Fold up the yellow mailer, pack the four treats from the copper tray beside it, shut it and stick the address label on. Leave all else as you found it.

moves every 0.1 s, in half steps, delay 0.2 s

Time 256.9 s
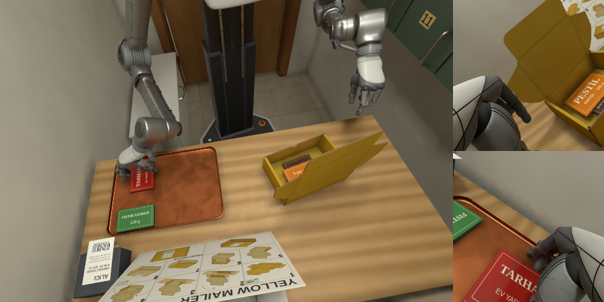C558 R402687339499600490402497481096t509490633i525610636m506594636r489596631e402628433 L592646375501598480497520598027t514479634i516419636m506454580r489456571e592630492

Rt499517503m500487499r500496500
Rt498514502i500497501m500485499
R501494503t498515502
R501486503t498515502r500497500
R504458500500494500500t498516502r500498500
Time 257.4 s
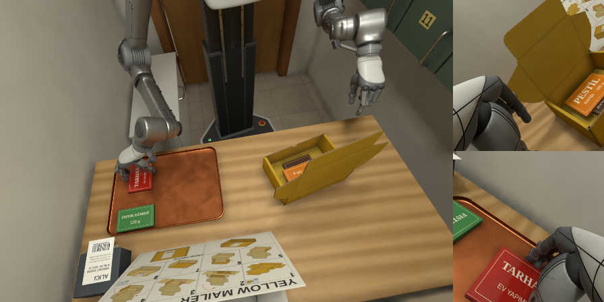C558 R402687339499600490402497481087t510496635i524601638m506598635r489597631e402628433 L592646375501598480497520598027t514479634i516419636m506454580r489456571e592630492

R511422500500488500500t498516502r500499500e474486500
R527400502500480500500t498516502e468482498
R545400501500474500500t498516502e474484494
R565420501500468500500t497516502r500498500e484490487
R582446499502464501500t497516502e492496482
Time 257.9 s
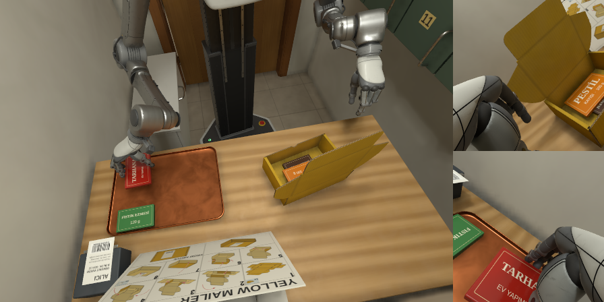C558 R406670339500600490404497471087t510496635i524600638m506597636r489597631e397625433 L592646375501598480497520598027t514479634i516419636m506454580r489456571e592630492

R595468500503462499500t497515502e503504477
R601480501501462498500t497515502e507506477
R603488501501460498500t497515502e512508475
R604490500501460498500t496516502e514508471
R604492500501462498500t496516502e518508466
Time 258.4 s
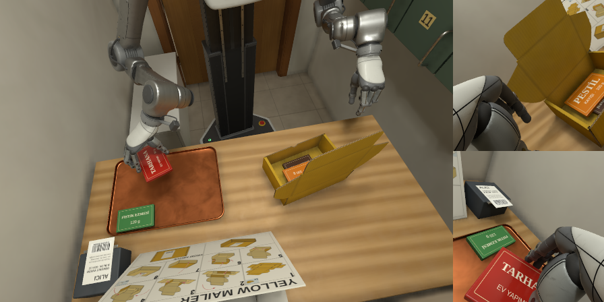C558 R429659339502600491419496442087t510496635i524600638m506597636r489597631e398625428 L592646375501598480496520598027t514479634i516419636m506454580r489456571e592630492

R604492500501462498500t496516502e520510463
R604494500501460498500t496515502e522510462
R604494500501460498500t496515502e525510460
R604492500501460498500t496515502e528510458
R603492501501460498500t495515502e532510455
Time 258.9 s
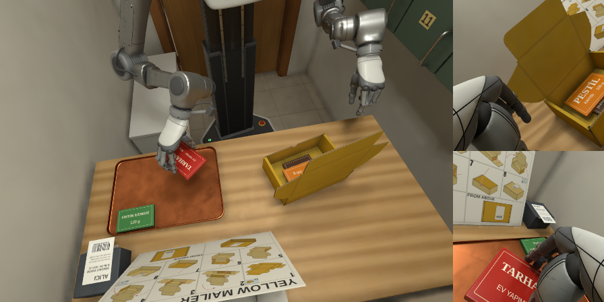C558 R456658338504600493444497417087t509495635i524600638m506597636r489597631e403628418 L592646375501598480496520598027t514479634i516419636m506454580r489456571e592630492

R604492500502460496500t495515502e535508452
R604492500502462496500t495515502e538506451
R606492500501462498500t495515502e541504448
R608492501501460498500t495515501e545504447
R610494500501462498500t494515501e552504448
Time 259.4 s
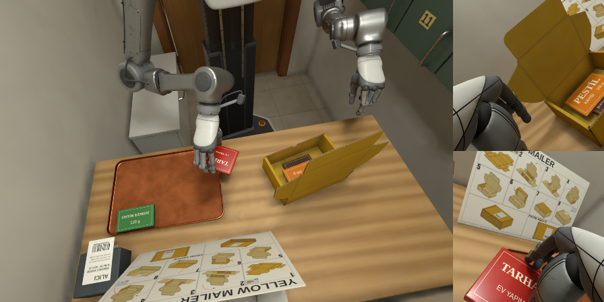C558 R483656338507600496475498403087t509495635i524600638m506597636r489597631e413630405 L592646375501598480496520598027t514479634i516419636m506454580r489456571e592630492

R612496501501464498500t494515501e558504448
R611498503501466498500t494515502e562502450
R611500504501468498500t494515502e567502454
R612502505501472498500t494515502m500488499e571500458
R612504505501474498500t494515501r500499501e574496461
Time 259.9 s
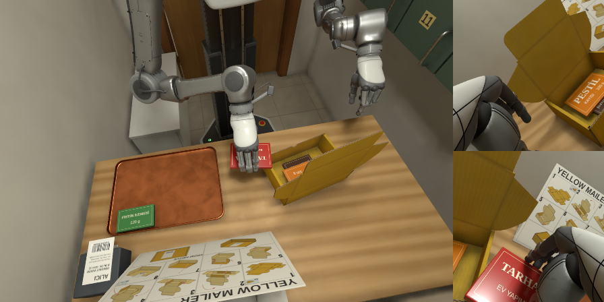C558 R511656338507600499507499400087t509495634i524600638m506597636r489597631e428631392 L592646375501598480496520598027t514479634i516419636m506454580r489456571e592630492

R612506505501474498500t494515501e575492464
R612508505501474498500t493515501r501498500e575492466
R607518503501478498500t493515501r501497500e574490472
R600534500499484497500t493515501e570492481
R574534500500490496500t493515501r500498500
